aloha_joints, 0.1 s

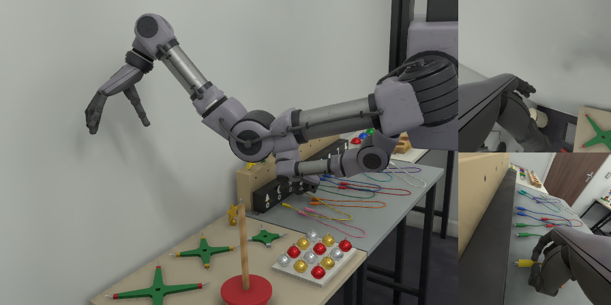R joints 18 12 59 -22 -92 136, 436 -498 17, 18 -13 -97, -71 -71 -3, 0, tips 15 39 108, 22 54 110, 5 45 63, -12 43 56, -28 40 51. L joints 69 2 73 158 109 -166, 694 237 497, -6 9 -99, -86 -51 1, 96, tips 15 12 123, 26 -105 124, 5 -106 125, -16 -106 122, -40 -102 103. Torso joints 519. Base. Camera 62 1173 806, 35 -88 -34, -94 -34 -6
[1.203, 0.029, 1.267, 2.753, 1.906, -2.898, 1.00, 0.015, 0.012, 0.123, 0.026, -0.105, 0.124, 0.005, -0.106, 0.125, -0.016, -0.106, 0.122, -0.040, -0.102, 0.103, 0.309, 0.213, 1.027, -0.389, -1.610, 2.377, 0.00, 0.015, 0.039, 0.108, 0.022, 0.054, 0.110, 0.005, 0.045, 0.063, -0.012, 0.043, 0.056, -0.028, 0.040, 0.051, 0.519, 0.000, 0.000, 0.000]

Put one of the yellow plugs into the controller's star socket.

[1.203, 0.029, 1.267, 2.753, 1.906, -2.898, 1.00, 0.015, 0.012, 0.123, 0.026, -0.105, 0.124, 0.005, -0.106, 0.125, -0.016, -0.106, 0.122, -0.040, -0.102, 0.103, 0.313, 0.211, 1.017, -0.396, -1.587, 2.367, 0.00, 0.016, 0.043, 0.106, 0.022, 0.049, 0.107, 0.005, 0.045, 0.064, -0.012, 0.042, 0.056, -0.027, 0.039, 0.051, 0.519, 0.000, 0.000, 0.000]
